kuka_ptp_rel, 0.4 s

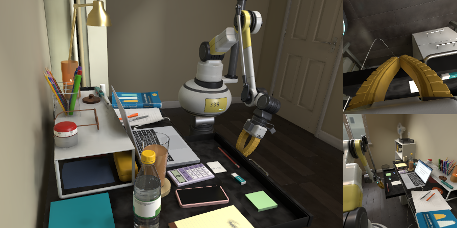R joints 2 60 154 -24 90 89, 604 -121 0, 0 -40 -92, 100 0 0, 0. Torso joints 40. Camera 1458 -774 590, -87 33 -37, 33 94 5

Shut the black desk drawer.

PTP_REL {A1 8.71, A2 0.72, A3 -1.35, A4 0.34, A5 -3.53, A6 -7.97}
